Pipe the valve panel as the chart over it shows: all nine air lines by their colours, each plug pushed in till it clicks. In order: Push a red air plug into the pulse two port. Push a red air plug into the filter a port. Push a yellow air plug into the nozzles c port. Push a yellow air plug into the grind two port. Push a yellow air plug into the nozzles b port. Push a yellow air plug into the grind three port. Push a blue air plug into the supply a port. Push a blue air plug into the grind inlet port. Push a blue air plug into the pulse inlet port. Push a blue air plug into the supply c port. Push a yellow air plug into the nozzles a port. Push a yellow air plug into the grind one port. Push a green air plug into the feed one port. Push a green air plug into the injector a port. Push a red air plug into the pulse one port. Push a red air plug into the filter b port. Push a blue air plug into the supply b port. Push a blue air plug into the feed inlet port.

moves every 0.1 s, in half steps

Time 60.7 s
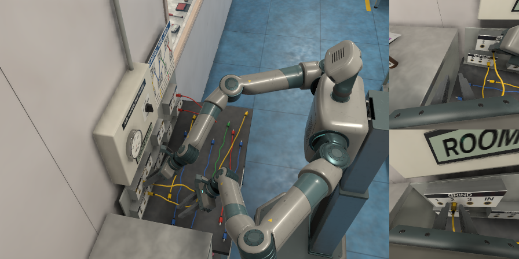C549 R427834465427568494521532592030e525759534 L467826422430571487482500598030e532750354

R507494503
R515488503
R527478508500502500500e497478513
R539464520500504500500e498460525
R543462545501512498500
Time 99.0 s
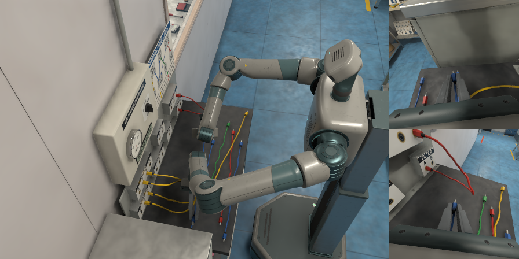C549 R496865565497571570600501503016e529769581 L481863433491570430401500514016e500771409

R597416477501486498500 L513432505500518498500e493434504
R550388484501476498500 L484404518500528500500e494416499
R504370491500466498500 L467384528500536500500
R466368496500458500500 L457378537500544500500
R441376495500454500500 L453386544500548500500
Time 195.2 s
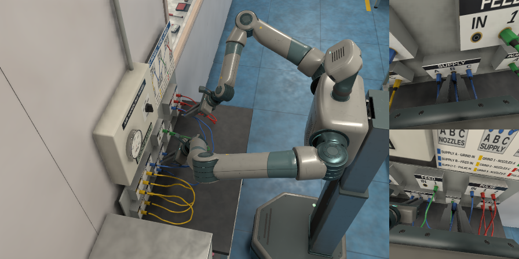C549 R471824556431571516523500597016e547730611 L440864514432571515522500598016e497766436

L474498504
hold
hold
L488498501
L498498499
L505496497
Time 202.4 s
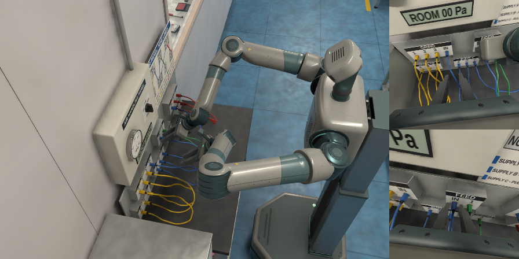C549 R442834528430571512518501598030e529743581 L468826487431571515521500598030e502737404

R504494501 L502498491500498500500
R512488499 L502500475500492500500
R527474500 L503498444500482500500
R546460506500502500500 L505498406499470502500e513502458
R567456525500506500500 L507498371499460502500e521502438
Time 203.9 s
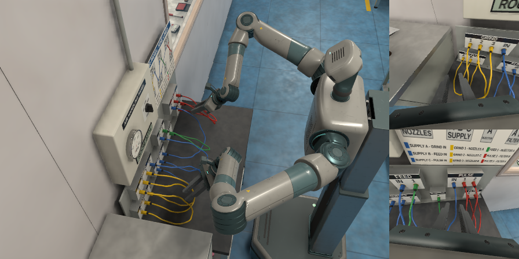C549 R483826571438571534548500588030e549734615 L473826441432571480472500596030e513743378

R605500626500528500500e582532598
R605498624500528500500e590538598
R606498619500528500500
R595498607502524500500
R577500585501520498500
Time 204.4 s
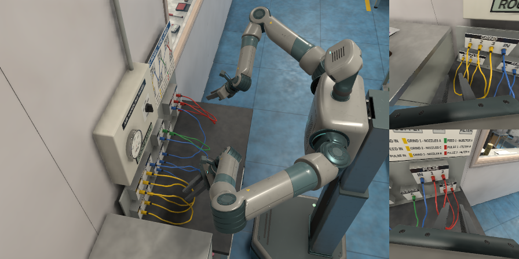C549 R503826594445571544563501578030e567740634 L473826441432571480472501596030e513743378

R552500556
R529498528502508500500
R513498511
hold
hold
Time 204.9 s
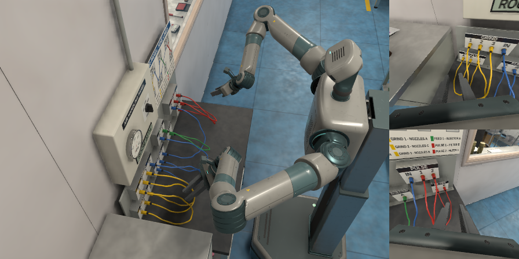C549 R508826599447571547566500575030e573741638 L473826441432571480472501596030e513743378

hold
hold
hold
L501498498
R501498498
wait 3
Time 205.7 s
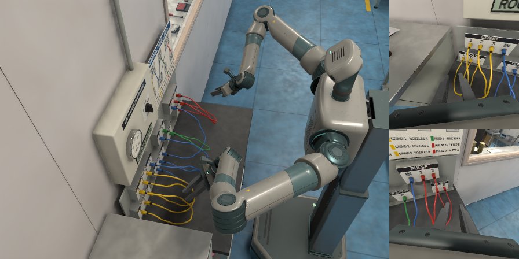C549 R508826599447571547566500575030e572741638 L473826441432571480472501596030e513743378

hold
hold
hold
hold
hold
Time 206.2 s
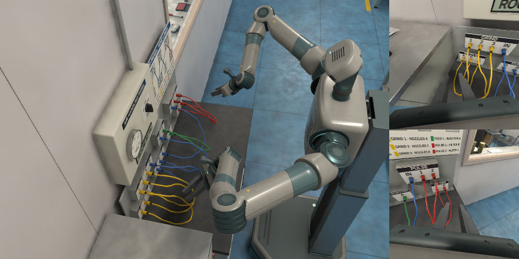C549 R508826599447571547566500575030e572741638 L473826441432571480472501596030e513743378

done
